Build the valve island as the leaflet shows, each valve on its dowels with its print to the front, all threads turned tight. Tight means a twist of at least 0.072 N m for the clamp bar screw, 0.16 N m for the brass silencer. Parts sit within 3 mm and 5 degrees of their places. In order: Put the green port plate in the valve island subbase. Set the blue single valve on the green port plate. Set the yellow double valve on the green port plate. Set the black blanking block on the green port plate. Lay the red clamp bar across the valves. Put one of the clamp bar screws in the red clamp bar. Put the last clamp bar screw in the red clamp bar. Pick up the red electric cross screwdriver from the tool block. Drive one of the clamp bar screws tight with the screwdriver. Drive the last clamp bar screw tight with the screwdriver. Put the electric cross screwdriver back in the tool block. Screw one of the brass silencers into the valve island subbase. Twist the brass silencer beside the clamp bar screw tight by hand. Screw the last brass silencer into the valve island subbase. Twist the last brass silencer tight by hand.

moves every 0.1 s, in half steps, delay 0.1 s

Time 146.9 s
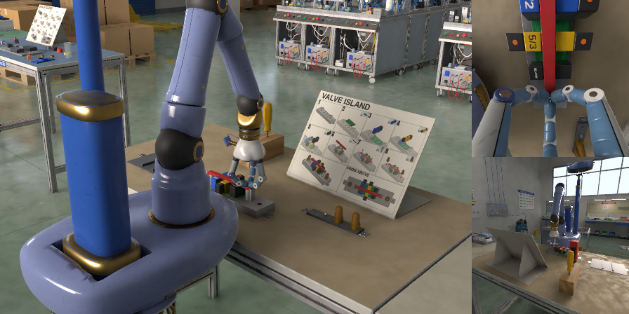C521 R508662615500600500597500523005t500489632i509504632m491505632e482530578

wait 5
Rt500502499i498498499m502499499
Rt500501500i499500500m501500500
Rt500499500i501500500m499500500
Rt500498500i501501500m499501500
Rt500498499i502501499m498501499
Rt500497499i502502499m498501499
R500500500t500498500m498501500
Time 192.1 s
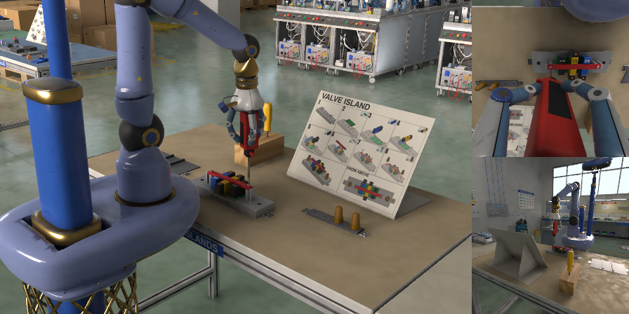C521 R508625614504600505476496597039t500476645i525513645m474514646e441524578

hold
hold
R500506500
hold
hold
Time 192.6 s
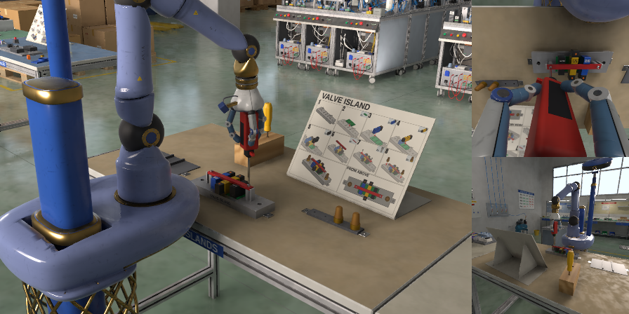C521 R508625614504600505476496597039t500476645i525513645m474514646e441524578

hold
R500506500
hold
hold
hold
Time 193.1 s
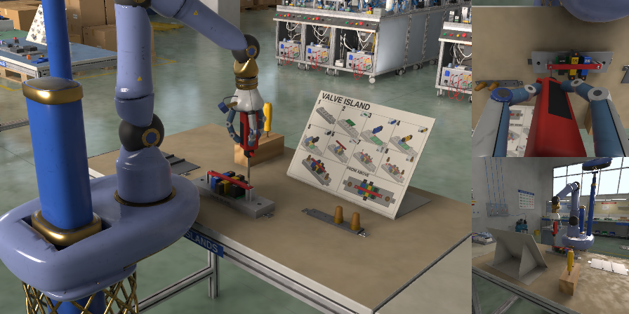C521 R508625614504600505476496597039t500476645i525513645m474514646e441524578

hold
R500506500
hold
hold
hold
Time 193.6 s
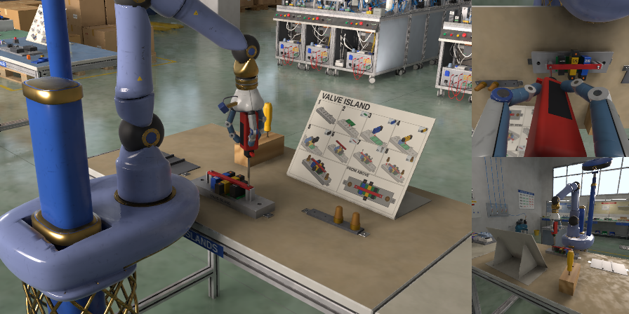C521 R508625614504600505476496597039t500476645i525513645m474514646e441524578

R500506500
hold
hold
hold
R500506500
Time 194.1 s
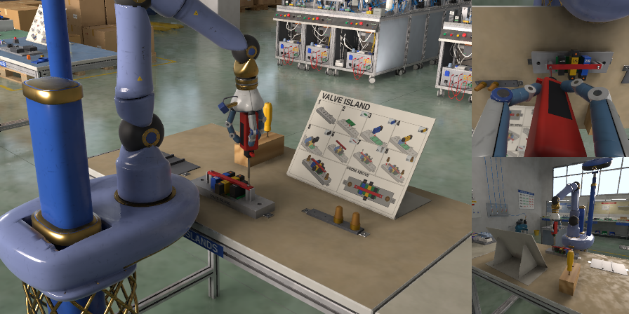C521 R508625614504600505476496597039t500476645i525513645m474514646e441524578

hold
hold
R500506500
hold
hold
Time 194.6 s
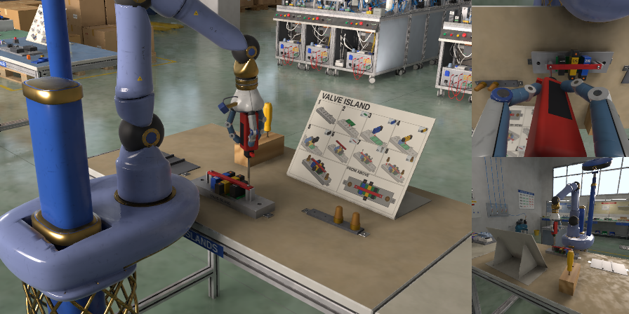C521 R508625614504600505476496597039t500476645i525513645m474514646e441524578

R500506500
hold
hold
R500506500i467486481m535482479
hold
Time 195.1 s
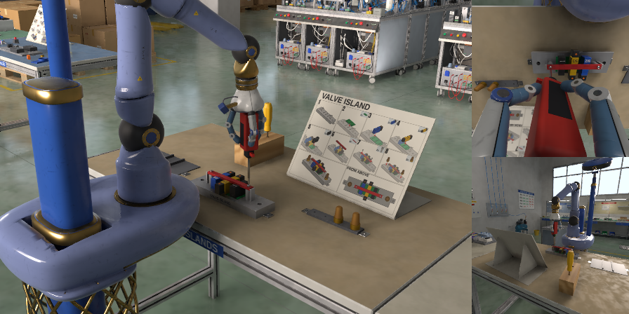C521 R508625614504600505476496597039t500476645i525513645m474514646e441524578

hold
R500506500
hold
hold
R500506500
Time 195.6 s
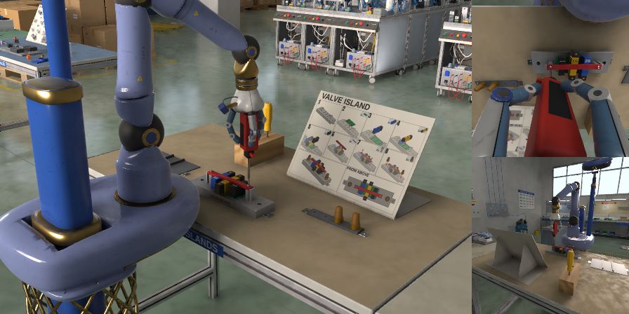C521 R508626614504600505476496597039t500476645i525513645m474514646e441524578

hold
hold
hold
R500506500
hold
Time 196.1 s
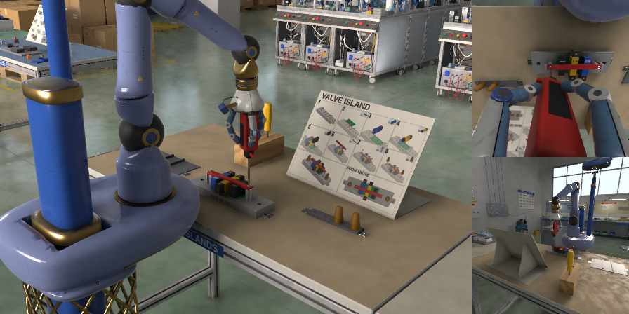C521 R508626614504600505476496597039t500477645i525513645m474514646e441524578

hold
hold
R500506500
R500506500
Rt499520491m535481478
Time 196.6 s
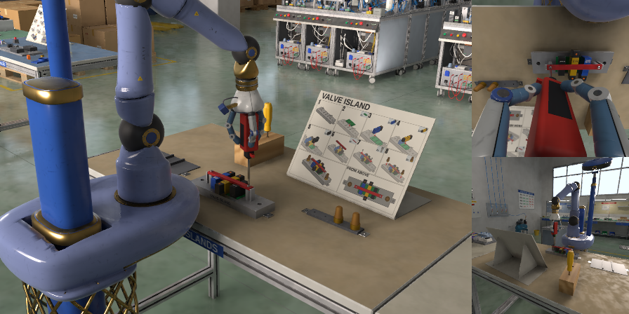C521 R508626614504600505475496597039t500477645i525513645m474515646e441524578

hold
hold
hold
Ri464489481m532478479
hold
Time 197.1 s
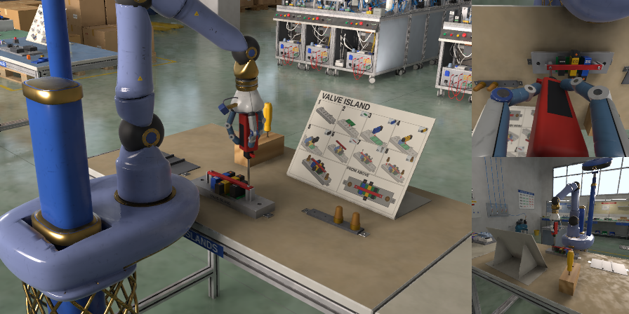C521 R508626614504600505475496597039t500476645i527511645m476516645e441524578

hold
hold
Ri464491481m532477478
hold
hold
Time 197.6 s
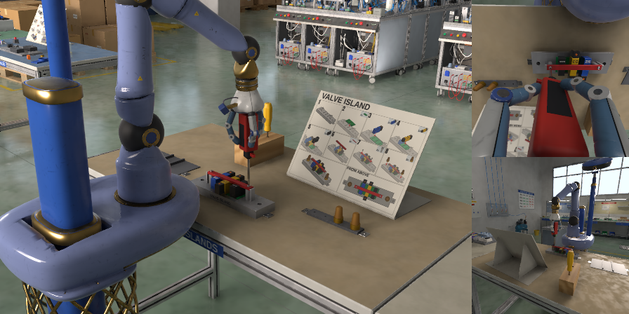C521 R508626614504600505474496597039t500477645i528510645m477517645e442524578

Rt500519491i462493481m530474478
hold
R499506499i459496481m527470478
Ri459497480
Ri458498480m526469477
hold
Ri457499480m525468477
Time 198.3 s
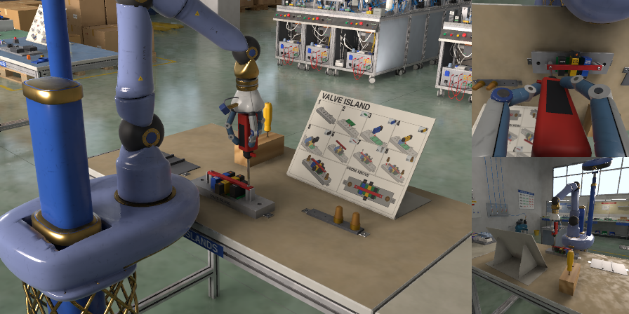C521 R508626614504600505473496596039t500477645i530509645m479518645e442524578

R500506497503500500500
R500504497503488500500t501519491i457500480m525468477
R500504500500480500500
R500502500500478500500
R503502500501478499500
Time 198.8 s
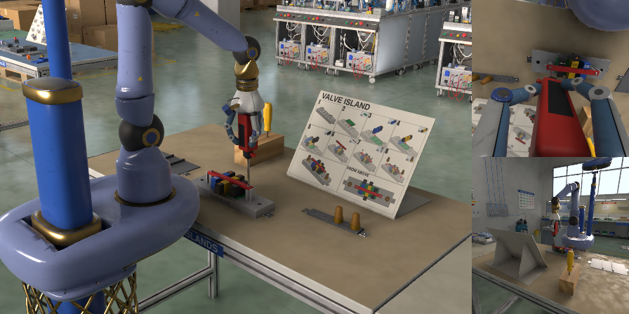C521 R508626614503600506458496591038t500477645i527513645m474512645e442524578

R503500500501478499500t501518492m530475478
R501498501500484500500
R501496501i464493480m533479478
R501490501
R501484501t500519491i466491481m535481478
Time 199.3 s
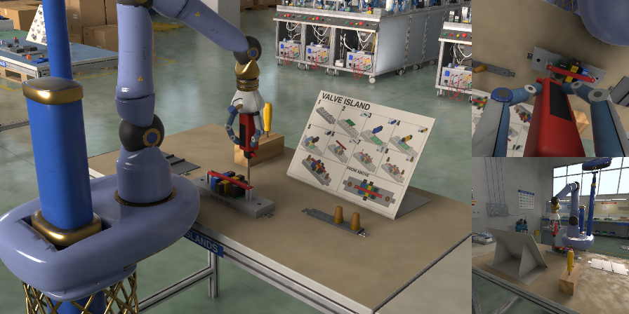C521 R508626614502600506446496584038t500477645i523516645m471509645e442524578

R501480501
Rt500522488i471481481m536487480
hold
hold
hold
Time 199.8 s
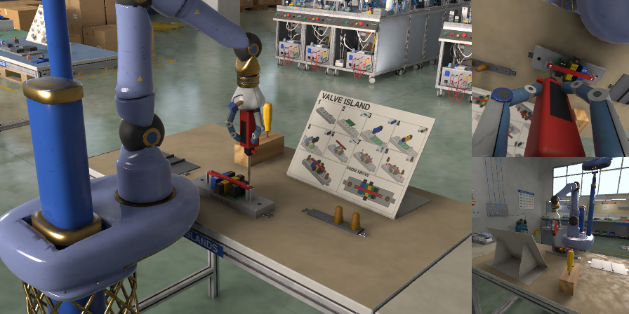C521 R508623614502600506447496585037t500477644i523514645m471510646e441524577

hold
hold
R500500497
hold
R500500500
Rt500520490i470484482m535484480
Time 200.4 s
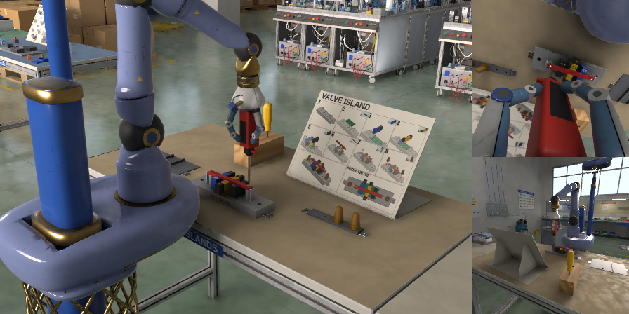C521 R509624614502600506447496585037t500478644i523514645m471511646e441524578

hold
R500496500
R500482500
R500468506
R505468535501498499500
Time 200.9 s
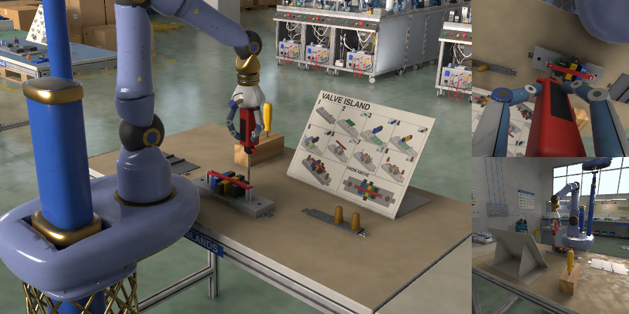C521 R508620614502600506447496585037t500478644i523514645m471510646e440524577

R509476573503494500500
R512484602501492501500
R515484619500494500500
R515484624501494499500
R515484624503492500500i469484482
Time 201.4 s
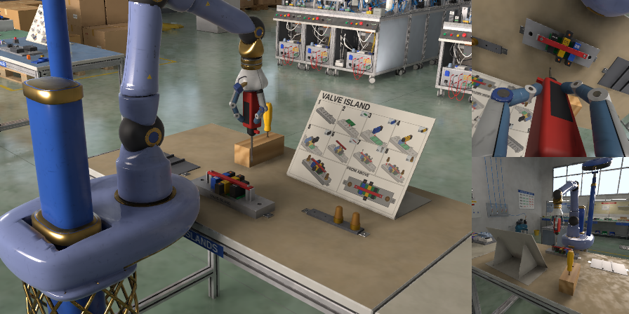C521 R512616642502600507443496582037t500478644i523514645m471510646e451525588

R514486623503492500500
R512488624504492499500
R508496626504492499500
R505502626501492499500
R504508627501492499500
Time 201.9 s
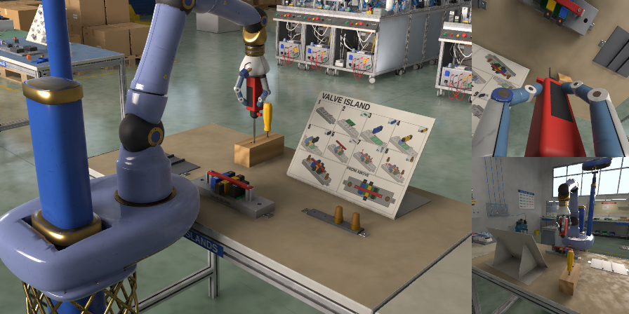C521 R514614677501600507437495577037t500478644i522515645m471510646e464533609

R501512624504492499500
R501512613504494499500
R501510599501494499500
R501506574
R500504545503498500500
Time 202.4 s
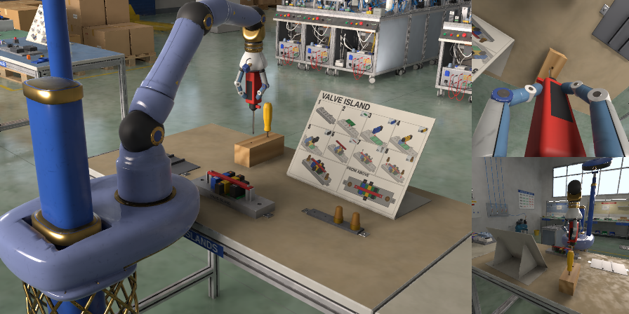C521 R514618705500600507432495574037t500478644i522515645m471510646e473549629

R500500520
hold
R500498500501500499500
Ri470485481m536484479
hold
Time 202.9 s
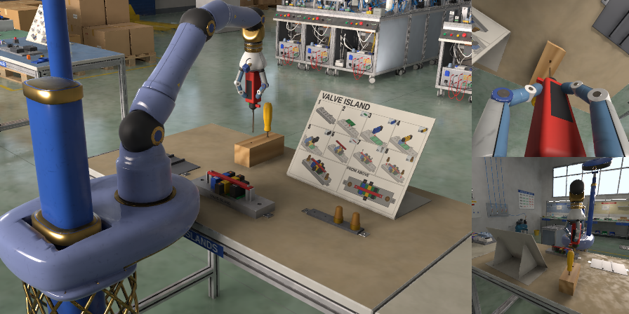C521 R514618708501600508432494573037t500478644i522515645m471510646e473551631

R501496499
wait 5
R500496500
hold
R499496499
hold
hold
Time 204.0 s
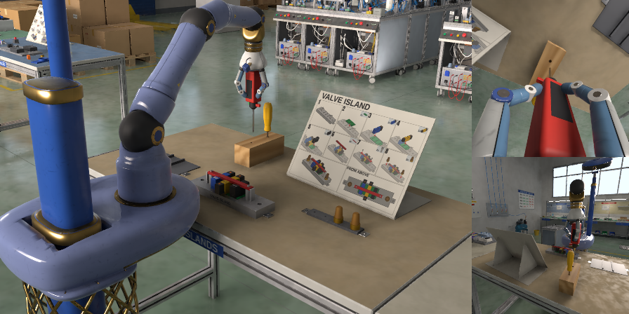C521 R514618708501600508432494573037t500478644i522515645m471509646e473550631

R499512493
R496526484
R496528484
R496524490501500501500
R497516494
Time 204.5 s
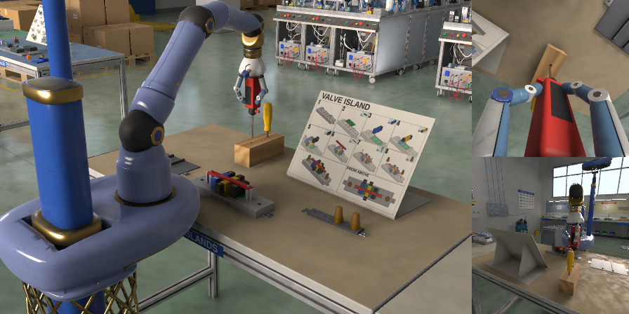C521 R513624705500600509432494573037t500478644i522515645m471509646e473549629

hold
hold
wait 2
R500500500i470484481m537486479
R499502501497500500500
R499504501
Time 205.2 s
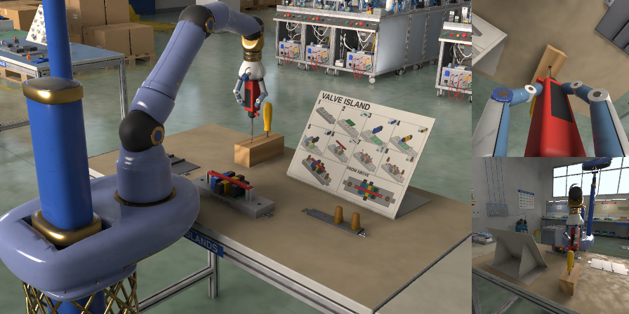C521 R513625705500600509432494573037t500478644i522515645m471509646e473549630

R500508500
R500508497
R499508499
R500506500
R500508500
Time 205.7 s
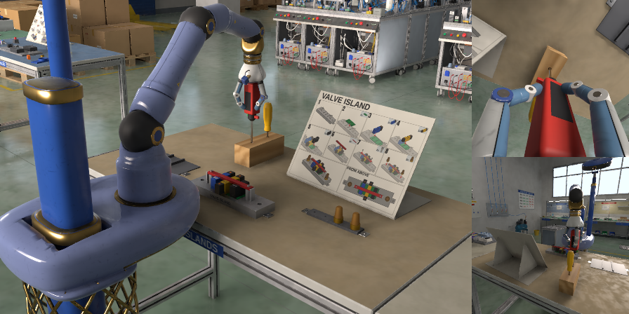C521 R513628705500600508432495573037t500478644i522515645m471510646e473550630

R500508500
R500498500
hold
R500498500
hold
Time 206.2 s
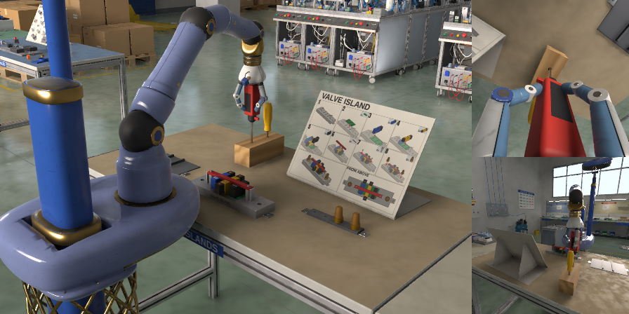C521 R513628705500600508432495573037t500478644i522515645m471510646e473550630

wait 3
R500500497
R501504499
R501510499
R500498500
hold
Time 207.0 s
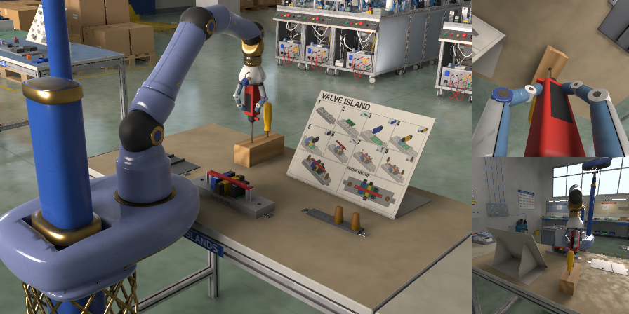C521 R513628705500600508432494573037t500478644i522515645m471510646e473550630

hold
hold
hold
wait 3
R503498500t500519491i470484482
R501500501
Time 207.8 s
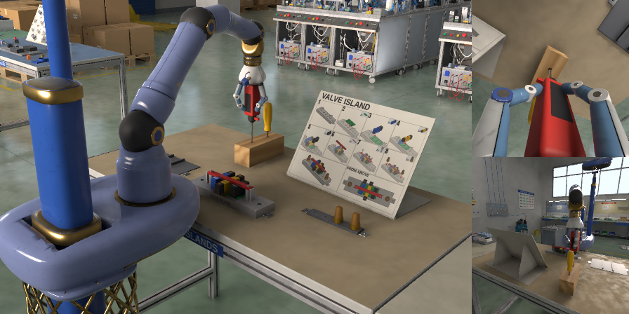C521 R513629705500600508432495573037t500478644i522515645m471510646e473550630

hold
R497500500
R497500500
R497500500
R499500499
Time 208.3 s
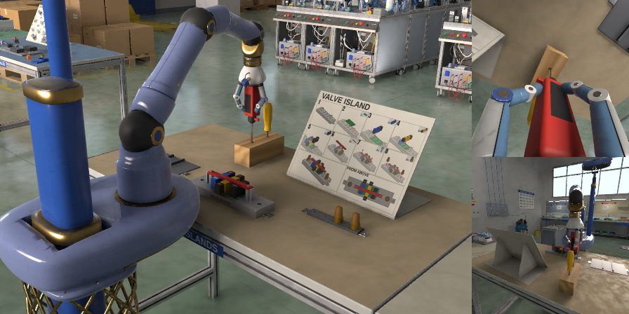C521 R513630706500600508432495573037t500477644i522515645m471510646e473550631

R499500496
hold
R500498497
R500500497
R501500499
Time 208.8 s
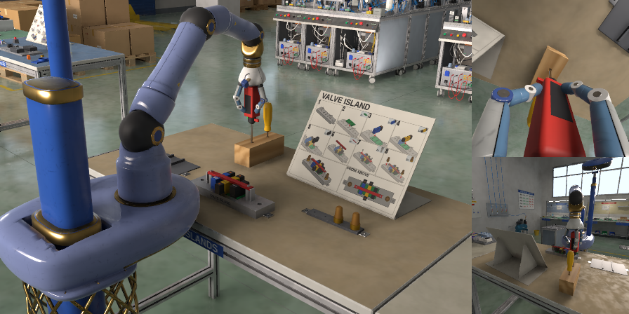C521 R513630705500600508432495573037t500477644i522515645m471510646e473550630

R501500499
R503500500
hold
R500500500
R499500501
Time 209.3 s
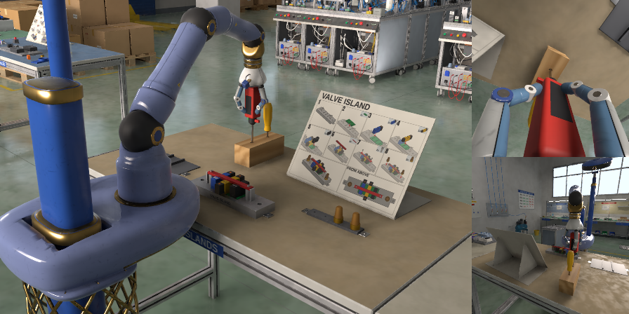C521 R513631705500600508432495573037t500477644i522515645m471510646e474550631

hold
hold
R499498499
R499500499t500513495i476489488m531490485
R499504499t500509497i481492492m526493489
R499508499t500506498i485494494m522495492
